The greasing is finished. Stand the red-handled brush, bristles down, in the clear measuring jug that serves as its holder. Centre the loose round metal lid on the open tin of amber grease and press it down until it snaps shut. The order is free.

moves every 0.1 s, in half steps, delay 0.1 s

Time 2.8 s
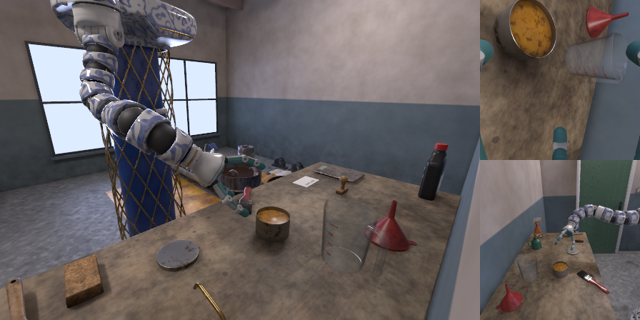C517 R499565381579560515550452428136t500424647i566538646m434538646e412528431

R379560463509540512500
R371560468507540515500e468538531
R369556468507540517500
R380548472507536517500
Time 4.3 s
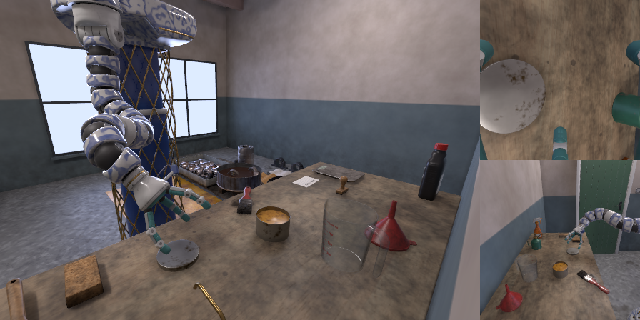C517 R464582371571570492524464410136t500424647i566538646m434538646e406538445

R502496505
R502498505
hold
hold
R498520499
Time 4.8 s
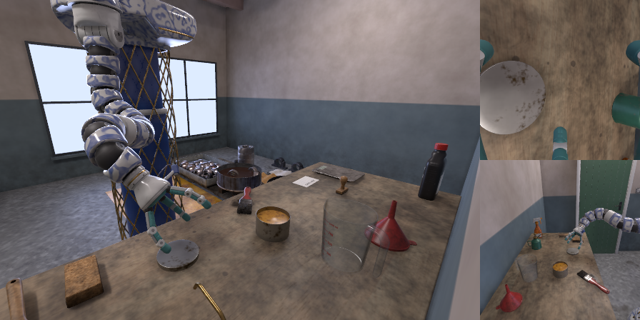C517 R464582371571570492524464410136t500424647i566538646m434538646e407538446

R495542496
R494564494
R495574496
R496568499
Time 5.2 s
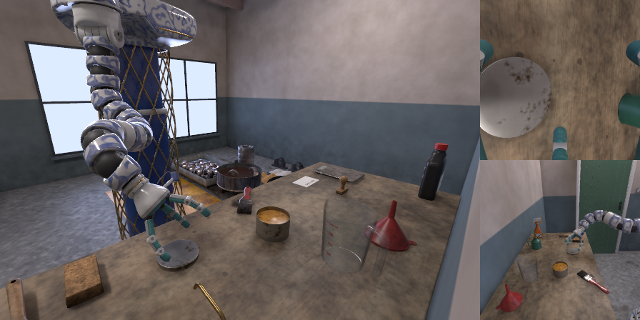C517 R463590370571570492524465410136t500424647i566538646m434538646e404543444

R496554501
R499534504
hold
hold
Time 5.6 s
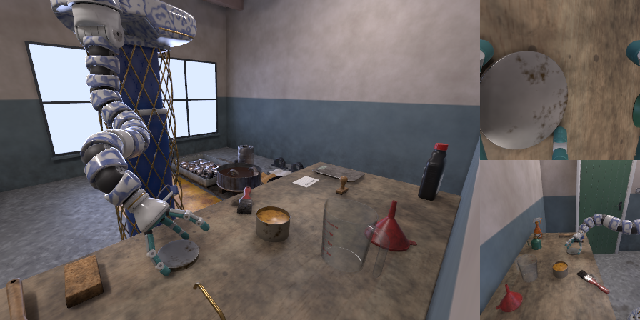C517 R463597370571570492524465410136t500424647i566538646m435539646e402546444

hold
R503504503t500507499i494496500m505496500
Rt500507500i497498501m502497501
R504506501t500506501i493496502m507494502
R503504503t500505501i492496502m508493502
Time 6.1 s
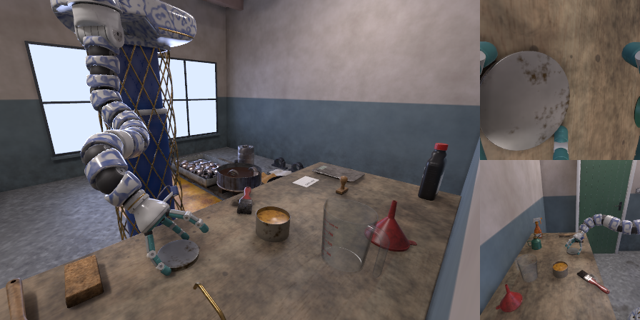C517 R462597370571570492524465410127t500430646i562536647m438538646e402546444

Rt500504501
Rm506495501
Rt500505501i497498500m505494501
hold
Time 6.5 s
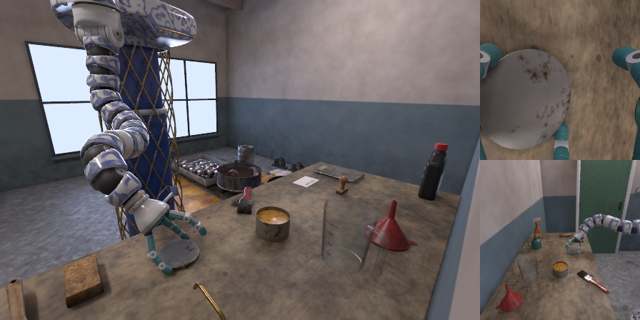C517 R462598370571570492524465409119t500431647i555532648m441537647e402546444

hold
hold
R507478505498498499500
R512452509498494499500m504492501
R532430522496480499500
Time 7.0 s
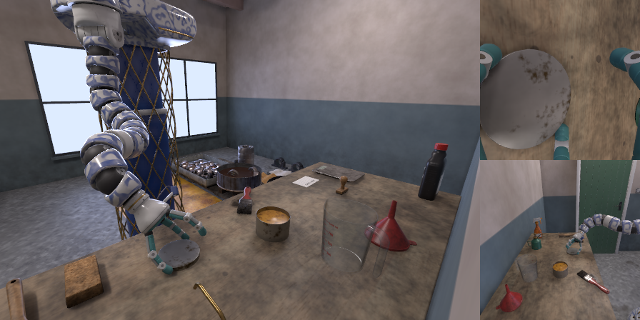C517 R463597370571570493525465410118t500431647i553531648m441537647e402546444

R556424539498464499500
R578434554498450499500
R594446564500440500500
R606454572500442500500
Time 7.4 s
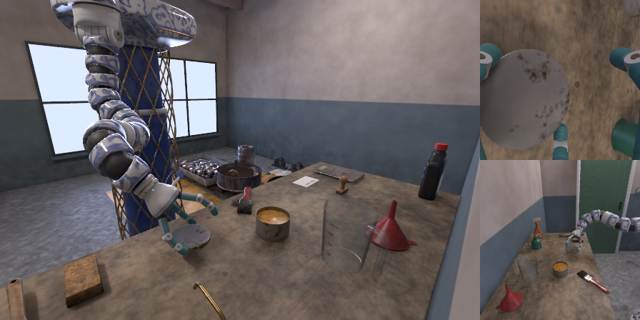C517 R472586376572570505541464416118t500430647i553531648m440536647e405540440

R613458577500450500500
R616458578500466500500e525448447
R613462577500478500500e529452468
R603464567e533468484
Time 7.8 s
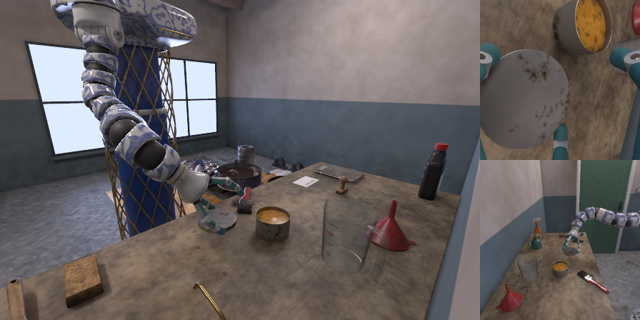C517 R489580388568570523561465429118t500430647i553531648m440536647e410532433

R584470556498494499500e531482486
R558480540e520496486
hold
R515494512
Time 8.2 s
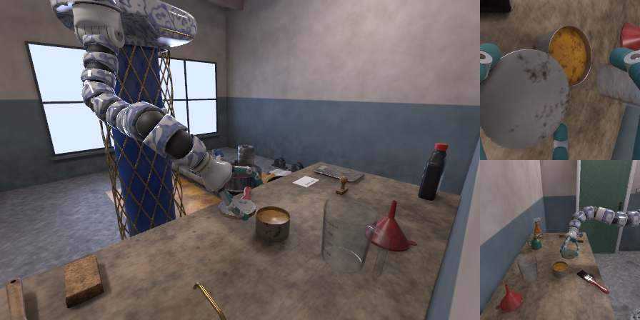C517 R502575396567570525563465431118t500430647i553531648m440536647e418528435

hold
hold
R502500505
hold
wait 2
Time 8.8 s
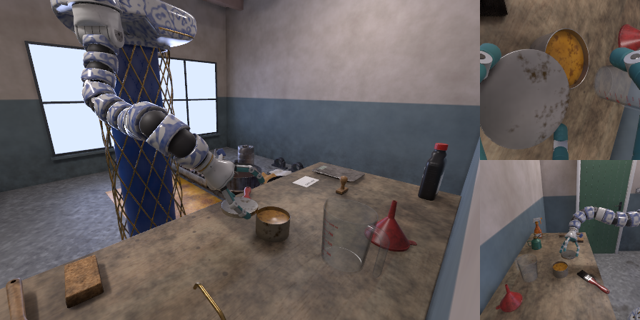C517 R502575396567570525563464431118t500430647i553531648m440536647e418529436

R502498505
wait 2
R524500511496500499500
R549500518492500497500
R578500526489500496500
R596498528486500493500
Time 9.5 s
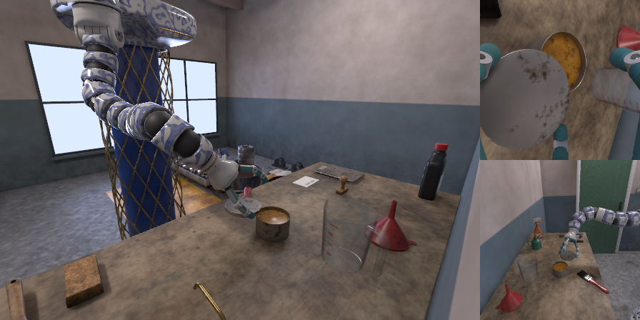C517 R506575397567570524563463432118t500430647i553531648m440536647e419528436

R598498529486500493500
R594500528486500493500
R575506521
R556516520491500497500
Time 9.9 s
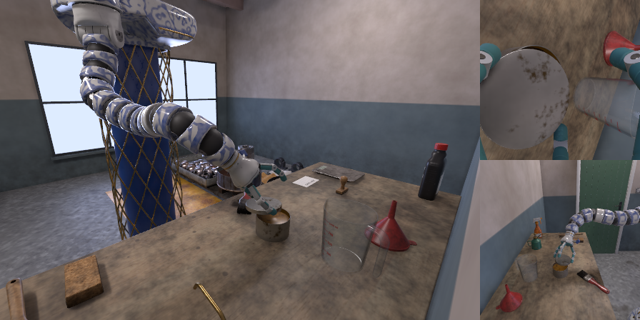C517 R521575400569569520562456435118t500430647i553531648m440536647e424526436

R534524512
R516530510
R506530506
R502526505
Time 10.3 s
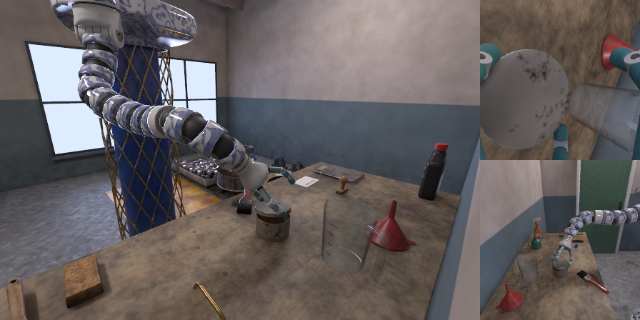C517 R527580402570569518561454436118t500430647i553531648m440536647e426526434

R504518501
R504510499
R504508499506500502500
R503510499511500504500
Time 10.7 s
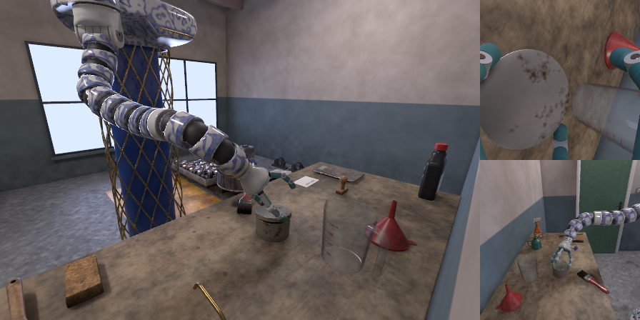C517 R528583401570569518561454436118t500430647i553531648m440535647e426526432

R503512499517498506500
R500510494519500507500
hold
R500502500508500503500
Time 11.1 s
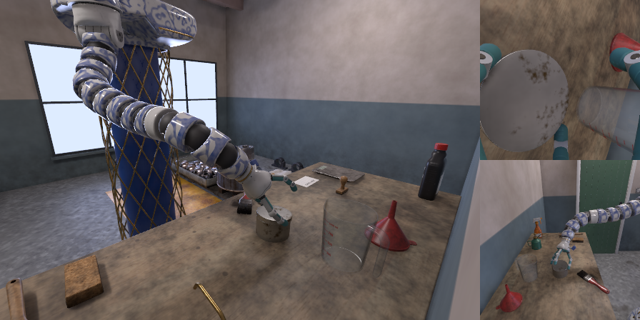C517 R528584400568569524563461432118t500430647i553531648m441536647e426523424

hold
R499500508
hold
hold
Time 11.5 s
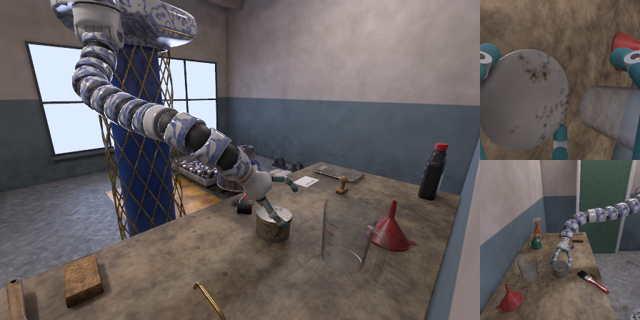C517 R529584399568569525563463431118t500430647i553531648m440536647e426521421

hold
hold
R495504509
hold
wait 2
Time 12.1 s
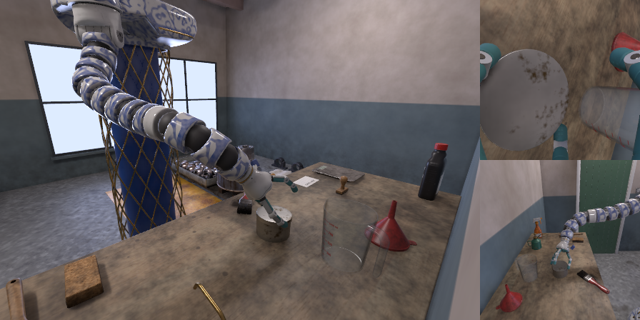C517 R528584400568569525563463431118t500430647i553531648m440536647e426521421

R495500507t501504501m504495501
R494502506t500501500m501498500
R480510501t500499500i501501500m499501500
R465520496t500497500i503502500m497502500
R451528493t500495500i505503500m496502500
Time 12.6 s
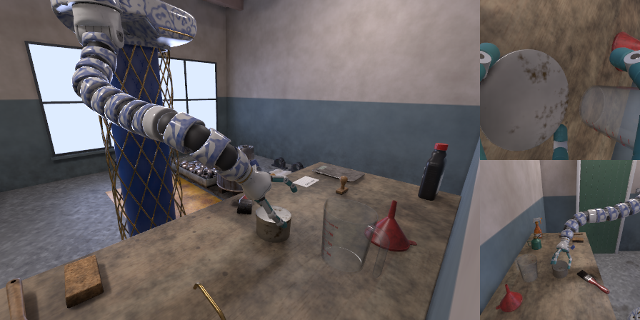C517 R527585399568569525563463431120t500429647i553531648m439536646e424523422

R450530492t500493499i510505499m494503500
R463524497t500496500i510505499m497501500
R478514501
Ri504502499
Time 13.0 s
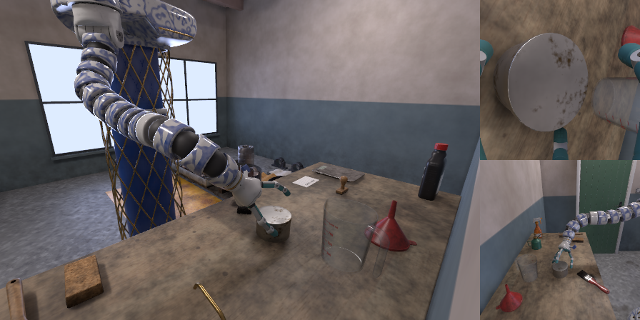C517 R520588397568569525562463431136t500422646i563536648m433539646e421529424

Rt500501500i502501499
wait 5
R501500509
hold
hold
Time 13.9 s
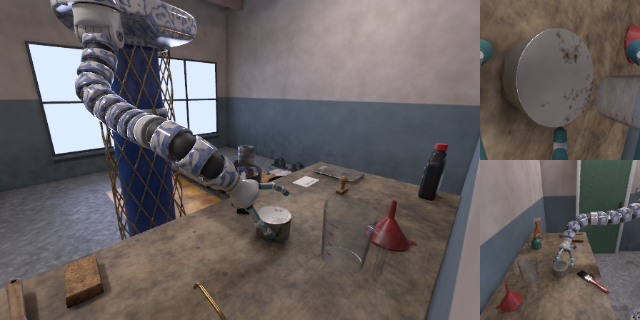C517 R520589396568569525563463431137t500423647i566538647m434539646e421529424

Ri491495502
Ri484491504
Ri484491503
Ri484491502
Ri484491501
